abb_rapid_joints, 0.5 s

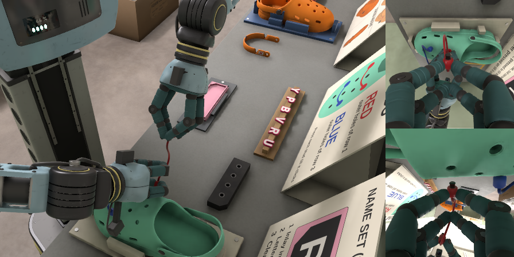R joints 74 45 -92 96 -52 49 0, 449 -18 127, -14 79 -60, -91 -35 -24, 6, tips 19 -7 129, 19 15 130, -19 5 130, -19 -4 131. L joints 104 48 -106 122 -86 46 94, 436 29 202, 19 -52 -83, 93 36 -1, 6, tips 19 9 130, 19 -13 130, -19 -5 130, -19 5 130. Torso joints 702. Base. Camera 853 -295 718, -53 48 -69, 67 74 0
T_ROB_R: MoveAbsJ [73.8,44.8,-91.9,95.6,-51.7,49.5,-0.1], vmax, fine, tool0;
T_ROB_R: g_MoveTo 6.1;
T_ROB_R: Set_thumb [18.7,-7.4,129.4];
T_ROB_R: Set_index [18.6,14.9,130.3];
T_ROB_R: Set_middle [-18.6,5.5,130.2];
T_ROB_R: Set_ring [-18.6,-4.1,130.7];
T_ROB_L: MoveAbsJ [104.5,47.8,-106.2,121.5,-86.3,46.5,93.6], vmax, fine, tool0;
T_ROB_L: g_MoveTo 6.1;
T_ROB_L: Set_thumb [18.6,8.9,129.6];
T_ROB_L: Set_index [18.6,-13.4,129.9];
T_ROB_L: Set_middle [-18.6,-4.7,129.9];
T_ROB_L: Set_ring [-18.6,5.0,129.8];
Set_torso [702.1];
Set_base [0.0,0.0,0.0];

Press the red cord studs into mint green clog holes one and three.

T_ROB_R: MoveAbsJ [72.7,44.5,-91.5,93.4,-51.0,50.4,-2.3], vmax, fine, tool0;
T_ROB_R: g_MoveTo 0.0;
T_ROB_R: Set_thumb [18.7,13.2,117.6];
T_ROB_R: Set_index [18.6,-17.7,110.4];
T_ROB_R: Set_middle [-18.6,-25.2,107.4];
T_ROB_R: Set_ring [-18.6,28.4,105.6];
T_ROB_L: MoveAbsJ [104.5,47.8,-106.2,121.5,-86.4,46.5,93.6], vmax, fine, tool0;
T_ROB_L: g_MoveTo 0.0;
T_ROB_L: Set_thumb [18.6,-12.5,117.2];
T_ROB_L: Set_index [18.6,19.8,109.2];
T_ROB_L: Set_middle [-18.6,25.5,107.5];
T_ROB_L: Set_ring [-18.6,-25.1,107.5];
